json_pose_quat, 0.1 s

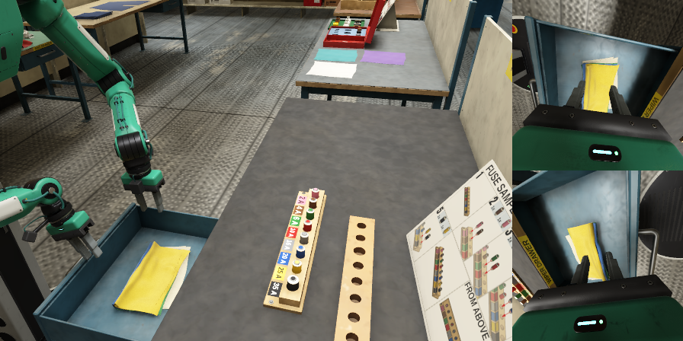R 312 -48 817, 40 -1 -92, -92 4 -40, 32. L 398 146 839, 11 -1 -99, 99 -4 11, 47. Base. Camera 940 -680 1555, -21 82 -54, 97 23 -3
{"right": {"position": [0.312, -0.048, 0.817], "rotation": [0.145, -0.678, 0.706, -0.144], "gripper": 0.032}, "left": {"position": [0.398, 0.146, 0.839], "rotation": [0.043, 0.720, 0.691, 0.038], "gripper": 0.047}, "base": [0.000, 0.000, 0.000]}

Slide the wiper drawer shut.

{"right": {"position": [0.284, -0.037, 0.817], "rotation": [0.169, -0.673, 0.700, -0.171]}, "left": {"position": [0.402, 0.159, 0.857], "rotation": [0.036, 0.721, 0.691, 0.032], "gripper": 0.049}}
